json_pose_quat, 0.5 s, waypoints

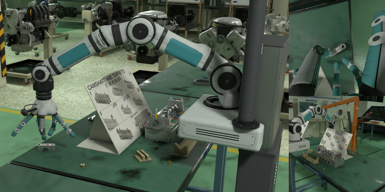R 699 248 66, 0 0 -100, 45 -90 0, 30, tips 0 -24 146, 113 -37 129, 13 19 147, -13 19 146, -112 -36 130. Base. Camera -236 1451 674, 38 -88 -29, -92 -40 3
{"arm": {"position": [0.699, 0.248, 0.066], "rotation": [0.001, -0.973, -0.229, -0.002], "gripper": 0.030, "thumb": [0.000, -0.024, 0.146], "index": [0.113, -0.037, 0.129], "middle": [0.013, 0.019, 0.147], "ring": [-0.013, 0.019, 0.146], "little": [-0.112, -0.036, 0.130]}, "base": [0.000, 0.000, 0.000]}

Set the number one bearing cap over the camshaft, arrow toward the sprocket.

{"arm": {"position": [0.700, 0.247, 0.027], "rotation": [0.000, -0.972, -0.233, -0.001], "gripper": 0.035, "thumb": [0.000, -0.025, 0.147], "middle": [0.015, 0.021, 0.147], "ring": [-0.015, 0.020, 0.147], "little": [-0.114, -0.037, 0.128]}}
